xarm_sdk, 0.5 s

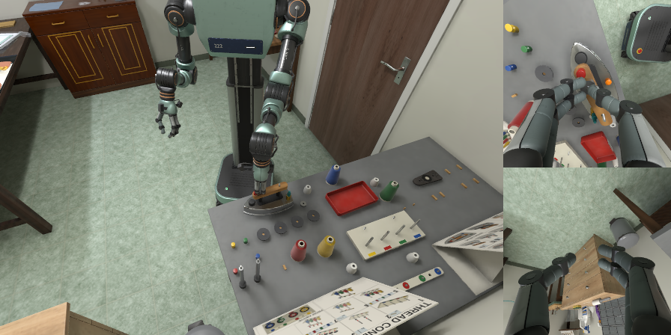R 390 -279 188, 39 -11 -91, 36 93 5, 32, tips 0 -25 145, 12 24 147, -12 24 147. L 611 160 147, 0 0 -100, -100 -2 0, 2, tips 0 10 145, 12 -10 147, -12 -9 147. Base. Camera 1189 199 942, -65 -8 -76, -12 99 0
right.set_servo_cartesian([389.6, -279.1, 188.5, 176.9, 23.8, 157.4])
right.set_gripper_position(217)
right.move_thumb(0.0, -25.2, 145.1)
right.move_index(11.5, 24.0, 146.6)
right.move_middle(-11.5, 24.0, 146.6)
left.set_servo_cartesian([610.7, 159.9, 147.1, 179.9, 0.1, -89.0])
left.set_gripper_position(11)
left.move_thumb(0.0, 9.5, 145.2)
left.move_index(11.5, -10.0, 147.2)
left.move_middle(-11.5, -8.5, 146.5)
base.move(0.0, 0.0, 0.0)

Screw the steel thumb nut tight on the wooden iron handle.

right.set_servo_cartesian([390.2, -278.7, 188.4, 177.1, 23.7, 157.4])
right.set_gripper_position(218)
right.move_thumb(0.0, -25.5, 145.2)
right.move_index(11.5, 24.4, 146.7)
right.move_middle(-11.5, 24.4, 146.7)
left.set_servo_cartesian([609.5, 162.0, 140.4, 180.1, -0.4, -155.7])
left.set_gripper_position(66)
left.move_thumb(0.0, 15.0, 147.7)
left.move_index(11.5, -9.7, 146.3)
left.move_middle(-11.5, -13.6, 148.1)
